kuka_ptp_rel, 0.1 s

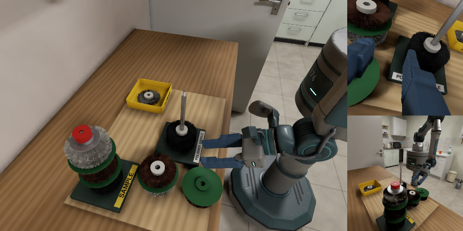R joints -49 63 113 -121 60 -5, 541 299 970, 87 -14 -47, -14 -99 3, 43. Torso joints 387. Camera 604 626 1443, 7 -67 -74, -99 -11 1

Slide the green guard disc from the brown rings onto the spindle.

PTP_REL {A1 -1.68, A2 1.32, A3 -2.95, A4 2.60, A5 -0.57, A6 -1.78}
